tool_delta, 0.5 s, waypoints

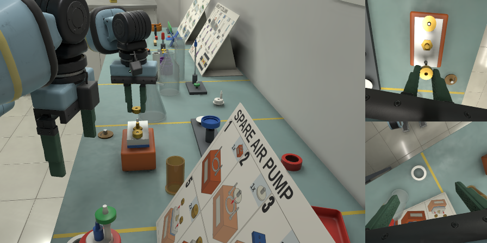R -171 287 468, 0 100 0, 15 0 99, 110. L -116 364 801, 1 100 0, -100 1 4, 23. Base. Camera 494, 1 45 89, 100 -2 0

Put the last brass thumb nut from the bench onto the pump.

R500501499500500500500 L506496504500500481477 B499500500
